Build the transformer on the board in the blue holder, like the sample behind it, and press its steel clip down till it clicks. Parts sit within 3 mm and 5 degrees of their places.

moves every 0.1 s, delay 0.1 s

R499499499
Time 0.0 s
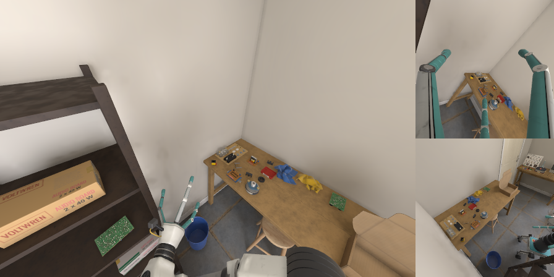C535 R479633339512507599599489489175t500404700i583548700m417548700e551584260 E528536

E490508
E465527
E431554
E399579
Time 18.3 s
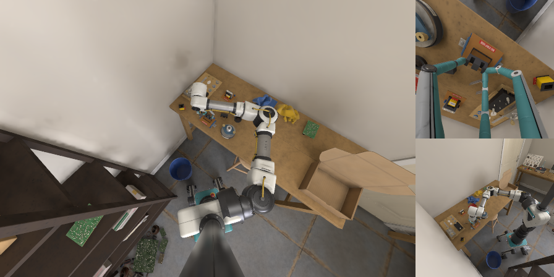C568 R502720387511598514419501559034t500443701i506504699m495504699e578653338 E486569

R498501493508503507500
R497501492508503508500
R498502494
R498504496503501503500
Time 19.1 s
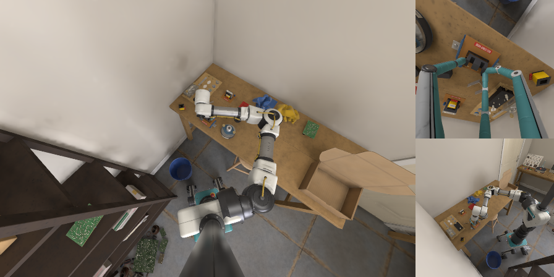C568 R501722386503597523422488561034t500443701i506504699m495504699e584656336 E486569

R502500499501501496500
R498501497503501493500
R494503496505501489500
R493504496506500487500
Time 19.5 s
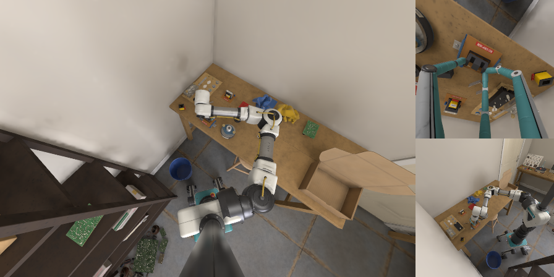C568 R501723386507597524422490562034t500443701i506504699m495504699e582656337 E486569

R492505495506500487500
R493504496506500489500
R495503496
hold
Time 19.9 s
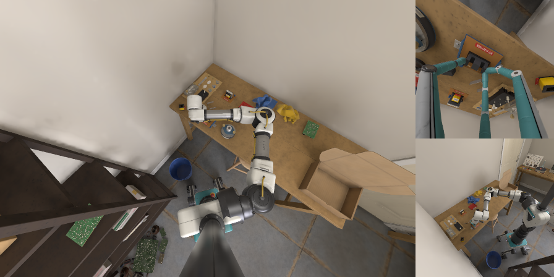C568 R500724385520593531421496561034t500443701i506504699m495504699e574656339 E486569

hold
hold
R499498499t500488500i511506500m489506500
Rt500483499i508505498m492505498
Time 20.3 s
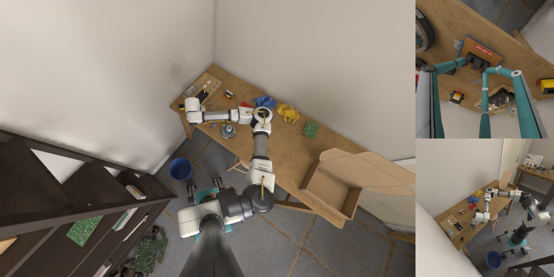C568 R500725385521592532421497562035t500442701i506504699m495504699e574656339 E486569

Rt500479498i508505498m492505498
R499499499t500485499i510506500m489507500
Rt500495500i506503502m492504502
Rt500501500m495502502
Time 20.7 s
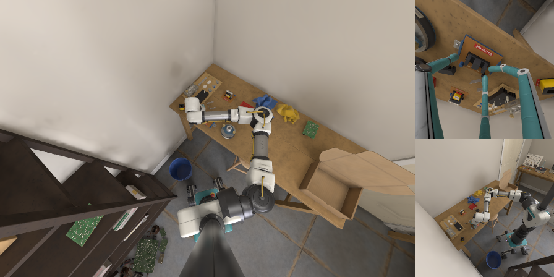C568 R500725385521593532421497561069t500420699i518511697m483511697e574656339 E486569

Ri500499501
Rt500501500i499499501m501499501
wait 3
R497487500500499499500e499491500
R493476503498494499500
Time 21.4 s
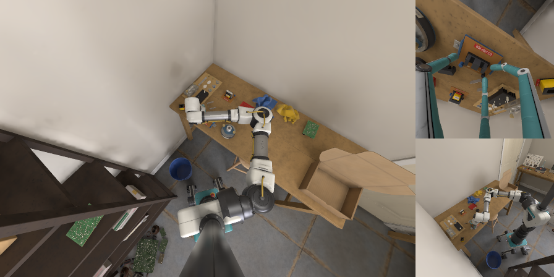C568 R500725385521593531421497561069t500422700i519511700m481512700e573656339 E486569

R480471510493479498500
R467477516487462497500
R460485520484447497500
R460491520484438497500
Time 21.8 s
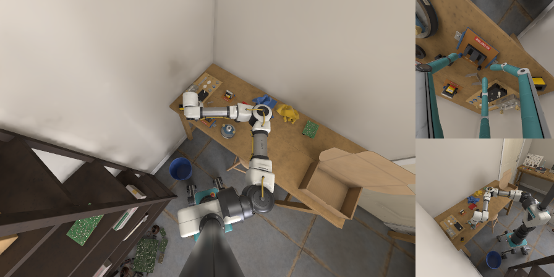C568 R493718389516595528408504540069t500422700i519511700m481512700e568651341 E486569

R463493518486434499500e483494502
R467495517488432501500e484496502
R468497517491431503500e484499502
R468498517493430505500e482504501
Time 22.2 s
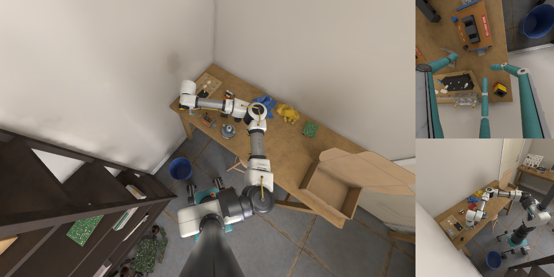C568 R480716394500599517405506469069t500422700i519511700m481512700e562649341 E486569

R468499517496430507500e478507501
R467501517499431508500e472509501
R465502518502433510500e466510500
R463504519504438511500e458510498
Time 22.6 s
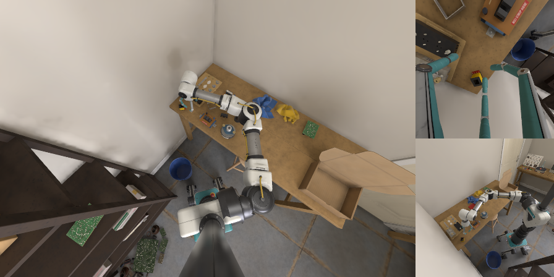C568 R469717399484599505454497411069t500422700i519511700m481512700e554651341 E486569

R465506518505449511500
R469509514504462509500
R479508508503477505500
hold
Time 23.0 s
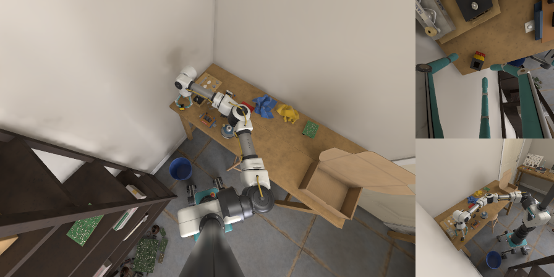C568 R457719405472596496507498400069t500422700i519511700m481512700e540654340 E486569

R496501500502496501500
hold
hold
hold
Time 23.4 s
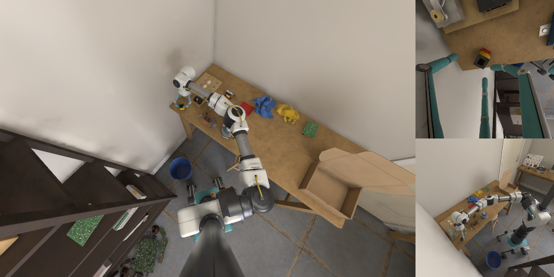C568 R456720406471596496514500401069t500422700i519511700m481512700e540654340 E486569

Ri494496500m506496500
hold
hold
hold
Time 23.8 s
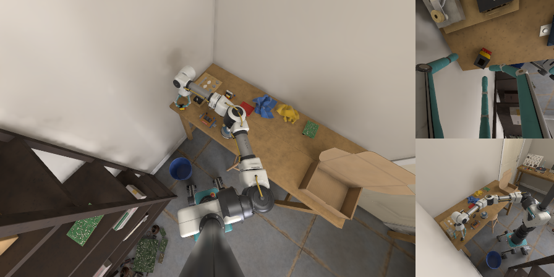C568 R456720406471596496514500401061t500422700i514508700m486508700e540654340 E486569

hold
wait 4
R500506497500499500500
R499513496
R500520495
